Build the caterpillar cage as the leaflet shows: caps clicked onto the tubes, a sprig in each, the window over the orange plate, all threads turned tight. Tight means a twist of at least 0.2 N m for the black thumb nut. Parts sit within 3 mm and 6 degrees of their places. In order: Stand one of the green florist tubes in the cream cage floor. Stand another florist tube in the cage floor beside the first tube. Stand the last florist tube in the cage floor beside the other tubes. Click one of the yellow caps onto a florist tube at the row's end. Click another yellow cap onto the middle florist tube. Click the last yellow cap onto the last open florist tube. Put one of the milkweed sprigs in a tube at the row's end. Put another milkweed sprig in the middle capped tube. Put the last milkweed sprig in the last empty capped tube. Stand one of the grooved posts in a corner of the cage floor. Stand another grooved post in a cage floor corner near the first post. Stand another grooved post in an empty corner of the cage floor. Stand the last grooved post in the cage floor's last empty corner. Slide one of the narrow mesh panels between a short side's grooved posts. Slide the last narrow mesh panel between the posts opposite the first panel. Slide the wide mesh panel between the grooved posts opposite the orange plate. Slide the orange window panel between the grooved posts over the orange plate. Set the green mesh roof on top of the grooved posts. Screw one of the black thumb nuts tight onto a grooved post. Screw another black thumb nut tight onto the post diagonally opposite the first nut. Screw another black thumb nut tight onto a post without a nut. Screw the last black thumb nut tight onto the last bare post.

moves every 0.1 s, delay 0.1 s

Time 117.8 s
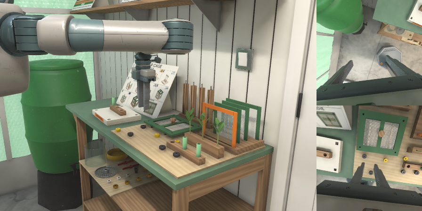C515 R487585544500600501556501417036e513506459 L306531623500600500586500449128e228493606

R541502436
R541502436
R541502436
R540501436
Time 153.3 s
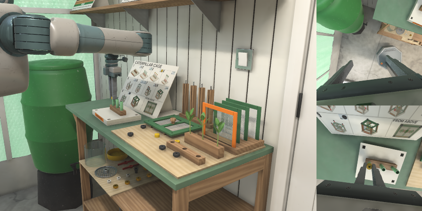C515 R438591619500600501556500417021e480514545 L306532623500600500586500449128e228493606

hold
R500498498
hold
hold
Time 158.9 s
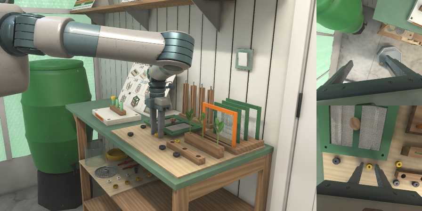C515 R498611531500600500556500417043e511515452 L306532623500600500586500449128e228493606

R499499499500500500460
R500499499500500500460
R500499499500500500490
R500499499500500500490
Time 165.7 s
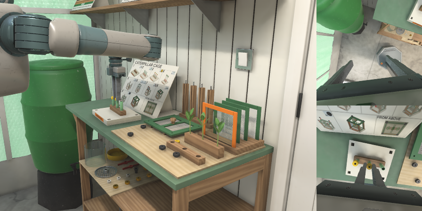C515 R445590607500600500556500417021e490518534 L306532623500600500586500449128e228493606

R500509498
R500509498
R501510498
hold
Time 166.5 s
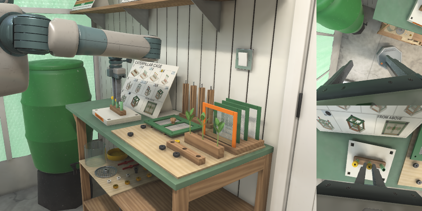C515 R445591607500600501556500417021e489518534 L306532623500600500586500449128e228493606

hold
R500498498
hold
hold
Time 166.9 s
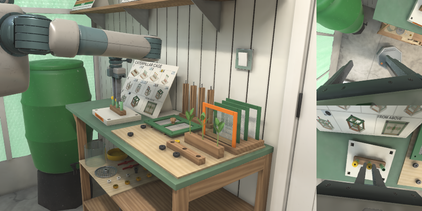C515 R445591607500600500556500417021e490518534 L306532623500600500586500449128e228493606

hold
R500499498500500500523
hold
hold
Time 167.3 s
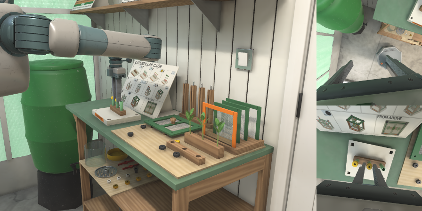C515 R445591607500600500556500417044e490518534 L306532623500600500586500449128e228493606

hold
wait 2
R501489499
R502480497
R506474490500499500500
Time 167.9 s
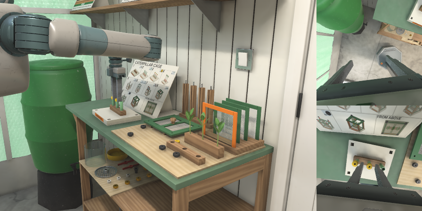C515 R445589607500600500556500417044e490517534 L306532623500600500586500449128e228493606

R512477481
R523486467500498500500
R532494455500498500500
R539501445500497500500
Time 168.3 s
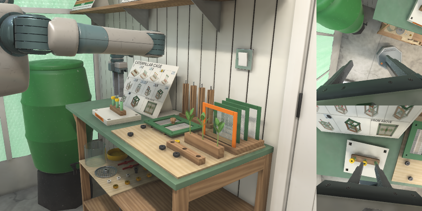C515 R451583599500600501557500418044e496514526 L306532623500600500586500449128e228493606

R542506440500496500500
R543508439500496500500
R544509439500496500500
R544509439499496500500
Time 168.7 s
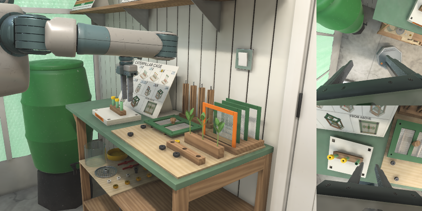C515 R465585580500600501561501420044e506514505 L306532623500600500586500449128e228493606

R544509438499496500500
R544509438499496500500e515497430
R544510438500496500500e511496429
R543512438500496500500e507496429
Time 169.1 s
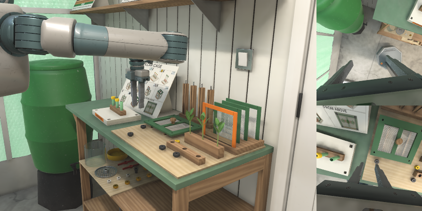C515 R479588561500600501564501423044e512514481 L306532623500600500586500449128e228493606

R542513438500496499500e503497430
R542514438500496499500e499496432
R543513438500496499500
R544513439499495500500
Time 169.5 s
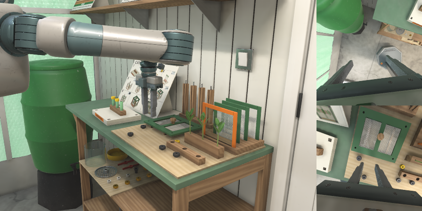C515 R493593541501600502568501426044e512513458 L306532623500600500586500449128e228493606

R545512440499495500500
R545511443499495500500
R544509446499495500500
R539509454499495500500
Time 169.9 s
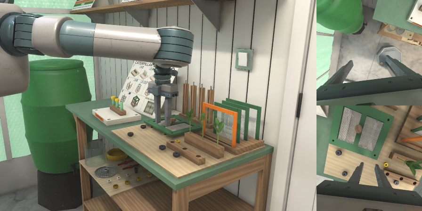C515 R508597523500600501572500430044e509511439 L306532622500600500586500449128e228493606

R533509464500495500500
R524513474
R517516483500497500500
R509513490
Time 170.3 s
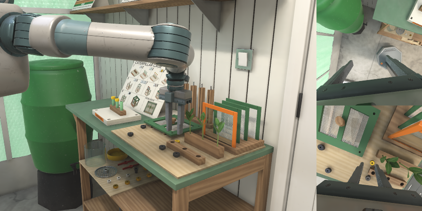C515 R517601513500600501575501434044e506510431 L306531622500600500586500449128e228493606

hold
hold
hold
hold
hold
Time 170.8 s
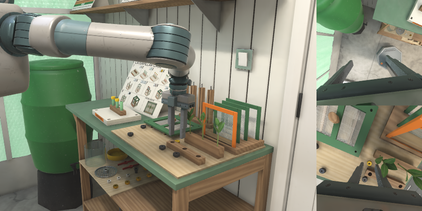C515 R518603512500600500576500435044e506510431 L306532623500600500586500449128e228493606

hold
R499499501
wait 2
R499499500
hold
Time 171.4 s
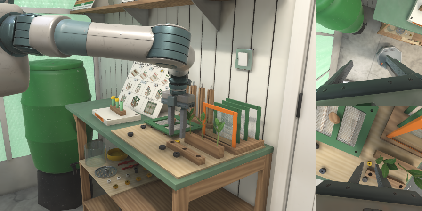C515 R518603512500600500576500435044e506510431 L306532623500600500586500449128e228493606

hold
R499507498
R499515498
R499522497
R499522498
R499516498
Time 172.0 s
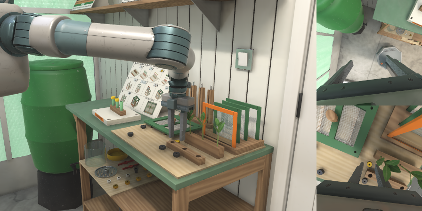C515 R518608512500600500576500435044e507512432 L306532623500600500586500449128e228493606

hold
hold
R499499500500500500460
R499499500500500500460
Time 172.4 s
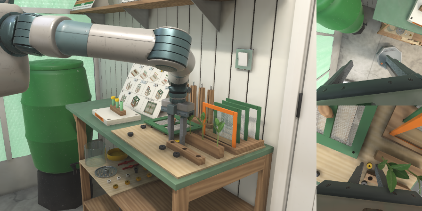C515 R518611511500600500576500435044e507512433 L306532623500600500586500449128e228493606

R500499500500500500460
R500499499500500499490
R500499499500500499490
R499499499500500500490
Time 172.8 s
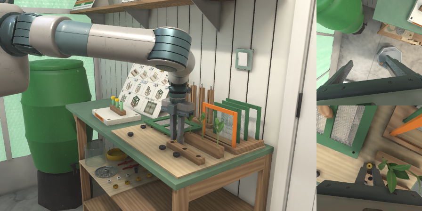C515 R518611512500600500576500435021e507512433 L306532623500600500586500449128e228493606

hold
hold
hold
hold
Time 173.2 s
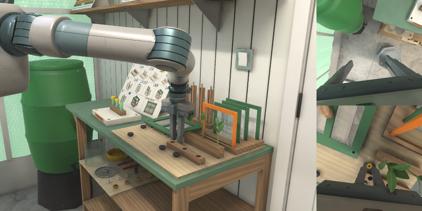C515 R518611511500600500576500435021e507512433 L306532623500600500586500449128e228493606

hold
R499489499
R499480500
R496471504500501499500
R491469509501501499500
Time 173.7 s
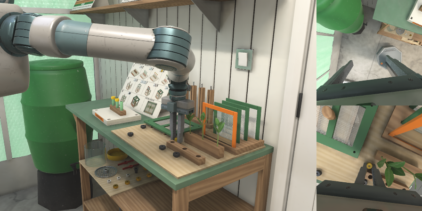C515 R518606512500600500575500434021e507511432 L306532623500600500586500449128e228493606

R482472520502502497500
R474478531503503496500
R465484541503504495500e510502530
R459488549504504494500
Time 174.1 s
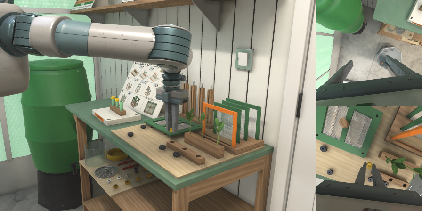C515 R511599520504600503573499432021e508511436 L306531622500600500586500449128e228493606

R456488553505504494500
R455488554506505494500
R455487553506505494500
R455486553506505494500
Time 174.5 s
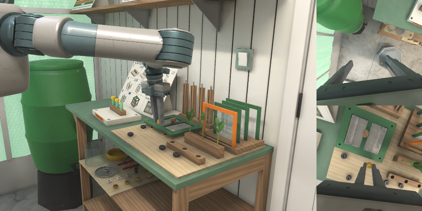C515 R497595537511599508569498428021e511513451 L306532623500600500586500449128e228493606

R455486553506505494500e504508568
R455486554506505494500e501507572
R455487554506505494500e497508575
R455488554506504494500e493509576
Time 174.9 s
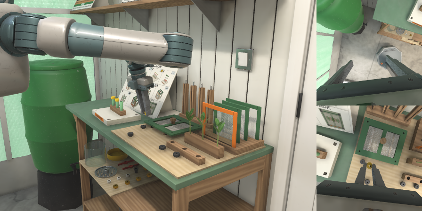C515 R483591555519597513565497424021e512516473 L306532623500600500586500449128e228493606

R455489554506504494500e487508580
R455489553506504494500
R455488553506505494500
R456487552506505494500
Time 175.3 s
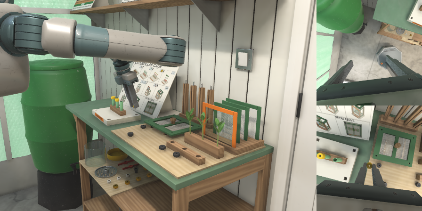C515 R468588573526595518561498421021e508518498 L306532623500600500586500449128e228493606

R458486550506504494500
R462487546506503495500
R468490538505503496500
R475495530504502497500
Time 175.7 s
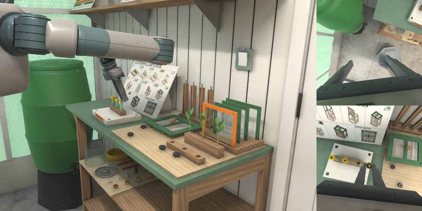C515 R455584588533592522557499418021e499519519 L306532623500600500586500449128e228493606

R483503520503502498500
R489510512
R494510506
R497506502501500500500
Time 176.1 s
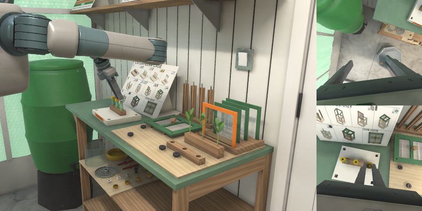C515 R450586594535591523556500417021e494521526 L306532623500600500586500449128e228493606

hold
hold
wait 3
R502500497
hold
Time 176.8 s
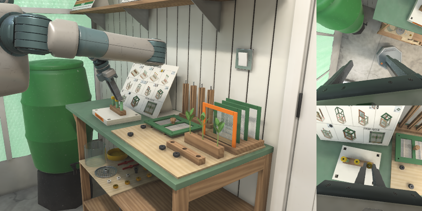C515 R450586594535591524556500417021e494522526 L306532623500600500586500449128e228493606

hold
hold
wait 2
R500501499
R500503499
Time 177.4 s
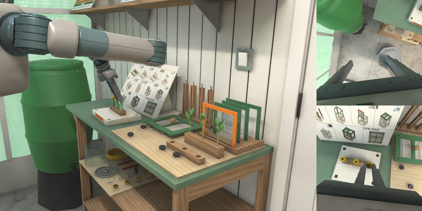C515 R451587594535591524556500417021e494522526 L306532623500600500586500449128e228493606

R500505499
R500505499
R502504500
R504502501
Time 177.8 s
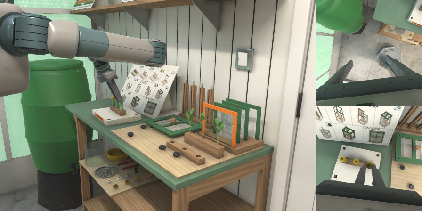C515 R450588594535591524556500417021e494523526 L306532623500600500586500449128e228493606

R505501502498500503500
R504500501494500509500
R503500500490500515500
R501500499487500520500
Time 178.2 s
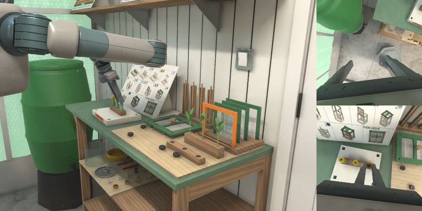C515 R452589595530593520556500417021e495522525 L306532623500600500586500449128e228493606

R500502498486500522500
R499502498486500522500
R498502498489500519500
R498500498493500512500
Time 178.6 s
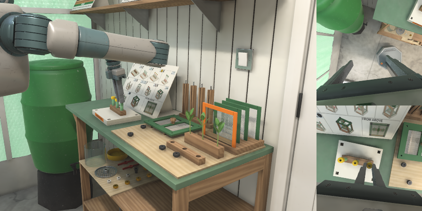C515 R452590595508600505556499417021e497523522 L306532623500600500586500449128e228493606

R498500498497500506500
R499499498
hold
hold
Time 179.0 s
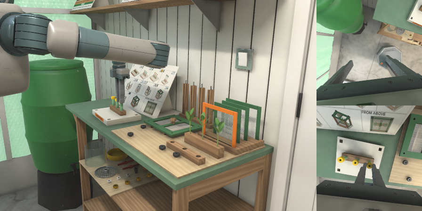C515 R451590595500600500556500417021e497523522 L306532623500600500586500449128e228493606

R501501499
R501504499
R501507499
R500510498
R500510498
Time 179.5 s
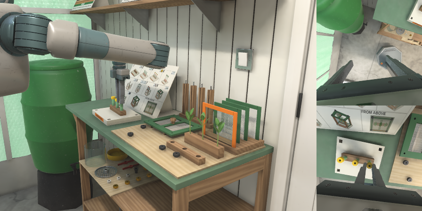C515 R451591595500600500556500417021e497524522 L306532623500600500586500449128e228493606

hold
hold
hold
R500504498
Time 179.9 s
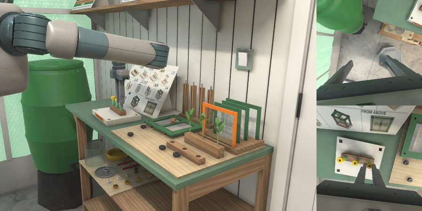C515 R451591595500600501556501417021e496524522 L306532622500600500586500449128e228493606

R500499498
R500498498
R500498498
hold
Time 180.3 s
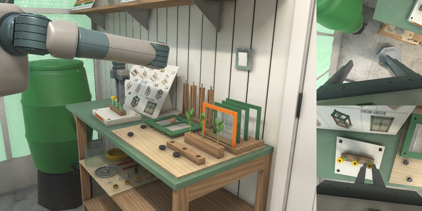C515 R451591595500600500556500417021e497524522 L306532623500600500586500449128e228493606

hold
hold
R500499498500500500523
hold
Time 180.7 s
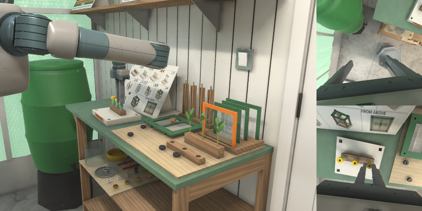C515 R451591595500600500556500417021e497524522 L306532623500600500586500449128e228493606

hold
hold
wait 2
R501489499
R502480497499501500500
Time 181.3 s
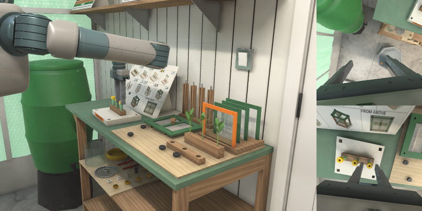C515 R451591594500600500556500417044e497523522 L306532623500600500586500449128e228493606

R508474493497505499500
R515476485494510498500
R527484474490519495500
R539493464486527493482e507488491
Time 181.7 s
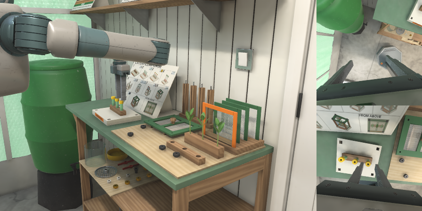C515 R454584592501600497550496414044e498519521 L306532623500600500586500449128e228493606

R550499455483534489500e509479489
R556502449481537486500e509473489
R559502446481539482500e508462491
R560501444481539480500e506459493
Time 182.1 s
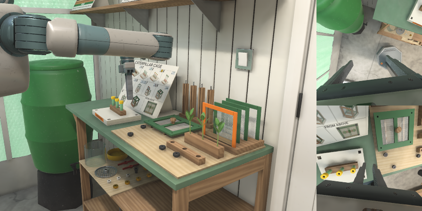C515 R470584578508597476515475404026e501511517 L306532623500600500586500449128e228493606

R560501445483538477500e503456496 Le501499501
R561500445484536475500e501464497
R560501445485534473500e501480497
R560501445485533472500e502494495
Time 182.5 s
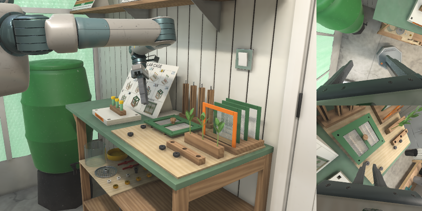C515 R489584561516587453467460415026e502499515 L306532623500600500586500449128e228493606

R560502445486531469500
R559503446486530467500
R559502447486528464500
R557501449487526463500
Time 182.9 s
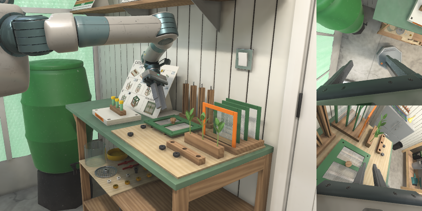C515 R508585544523571433427467440026e504500512 L306532623500600500586500449128e228493606

R552501453488522465500
R544502457490517469500
R533505464493511478500
R523506471496506486500
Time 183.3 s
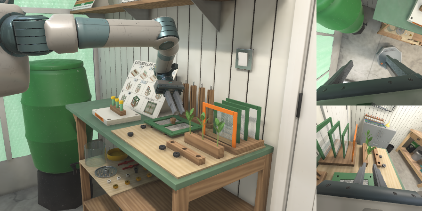C515 R525586529527552419407492464026e504505511 L306532623500600500586500449128e228493606

R512505482498502493500
R505503490
hold
hold
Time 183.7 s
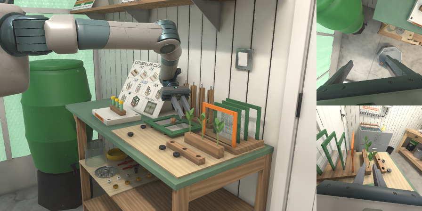C515 R529587523529547416405500468026e505507510 L306532623500600500586500449128e228493606

hold
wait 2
R502503494
R504507488
R506510481
